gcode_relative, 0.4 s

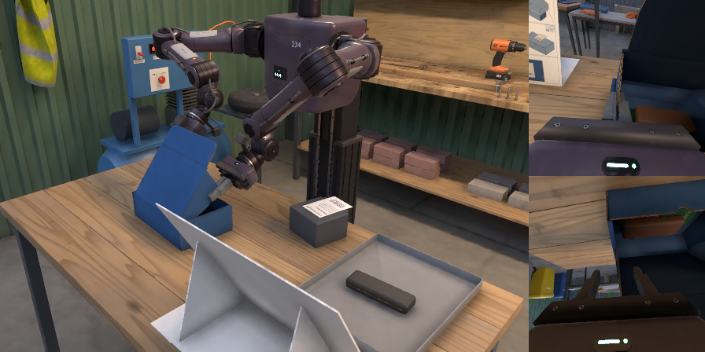R 503 -117 164, 74 1 -67, 0 100 1, 60. L 518 113 121, 91 3 -41, 5 -100 4, 2. Base. Camera 1130 1012 666, -60 -68 -41, -75 66 1

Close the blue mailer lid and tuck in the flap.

T1 G91 G1 X-6.0 Y-37.4 Z17.8 A-9.0 B6.3 C21.6 S60.1
T2 G91 G1 X-0.3 Y-0.5 Z0.2 A0.0 B0.0 C0.0 S0.4
